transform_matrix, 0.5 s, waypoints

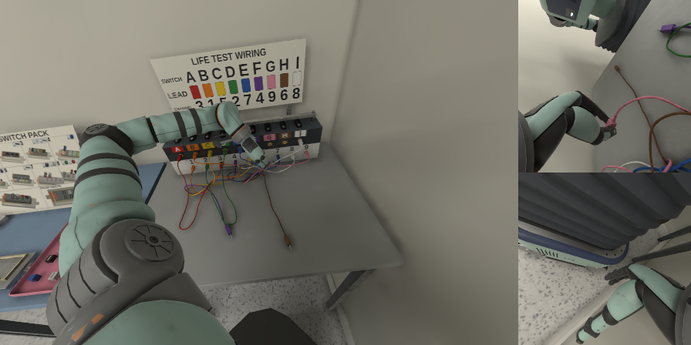R 57 -299 383, -21 -43 -88, 50 72 -47, 81, tips 13 -10 103, 18 89 104, 3 90 105. L 457 359 960, 38 -12 -92, 29 96 0, 0, tips 13 -31 104, 13 -50 105, 6 -38 52. Base. Head 41 37. Camera 138 58 1346, 51 52 -68, 65 -76 -10
right matrix: -0.839 0.502 -0.211 0.057 0.541 0.725 -0.427 -0.299 -0.061 -0.472 -0.879 0.383; gripper: 0.081; thumb: 0.013 -0.010 0.103; index: 0.018 0.089 0.104; middle: 0.003 0.090 0.105
left matrix: -0.875 0.293 0.384 0.457 0.267 0.956 -0.121 0.359 -0.403 -0.004 -0.915 0.960; gripper: 0.000; thumb: 0.013 -0.031 0.104; index: 0.013 -0.050 0.105; middle: 0.006 -0.038 0.052
base: 0.000 0.000 0.000
head: 0.712 0.640

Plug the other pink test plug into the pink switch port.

right matrix: -0.839 0.502 -0.211 0.057 0.541 0.725 -0.427 -0.299 -0.062 -0.472 -0.879 0.383
left matrix: -0.881 -0.266 0.391 0.498 -0.244 0.964 0.107 0.375 -0.405 -0.001 -0.914 0.967; thumb: 0.014 -0.044 0.099; index: 0.015 -0.038 0.101
